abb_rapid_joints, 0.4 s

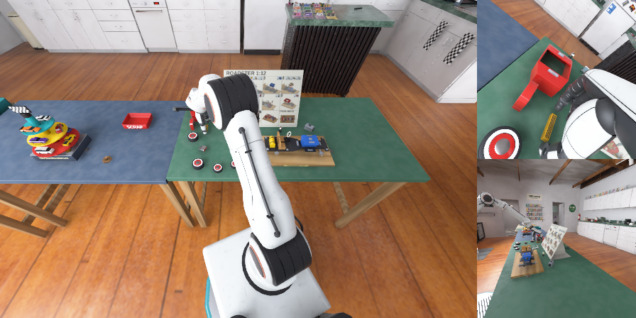R joints -2 41 86 -46 28 50, 806 -12 30, 0 0 -100, 92 -39 0, 45, tips 21 21 177, 22 112 178, 9 62 105, -14 57 94, -31 55 84. Torso joints 524. Base. Camera 12 127 733, 56 -24 -79, -39 -92 0
MoveAbsJ [-2.0,40.9,85.7,-46.1,27.9,49.9], vmax, fine, tool0;
g_MoveTo 45.1;
Set_thumb [21.3,20.7,176.8];
Set_index [21.7,112.1,178.2];
Set_middle [8.8,62.0,105.0];
Set_ring [-13.8,56.9,93.9];
Set_little [-30.6,55.5,84.3];
Set_torso [523.8];
Set_base [0.0,0.0,0.0];

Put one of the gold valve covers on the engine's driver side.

MoveAbsJ [-1.9,41.9,85.7,-47.5,26.9,51.9], vmax, fine, tool0;
g_MoveTo 45.3;
Set_thumb [21.4,20.0,176.7];
Set_index [21.9,112.3,178.1];
Set_middle [8.8,62.0,105.1];
Set_ring [-13.8,57.0,93.9];
Set_little [-30.4,55.5,84.4];
